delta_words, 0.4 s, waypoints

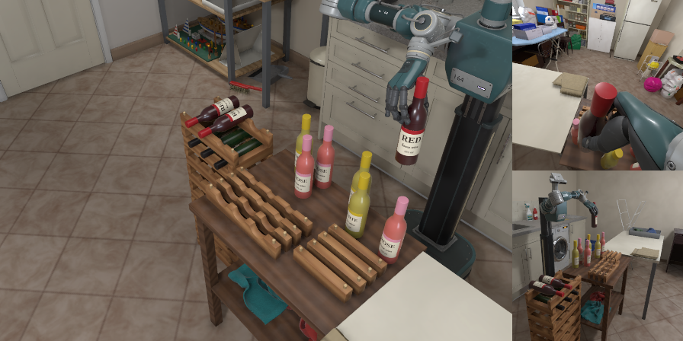R 397 705 997, 24 89 -39, -85 0 -53, 51, tips 20 15 127, 26 82 126, 3 80 127, -14 62 117, -29 93 108. Base. Camera 1146, -1 67 74, 100 1 0

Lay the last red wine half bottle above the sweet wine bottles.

R right 1 up 2 away 1 tipaway 0 close 14t498535492i498485498m501487497r502492497l501501500 B539481500
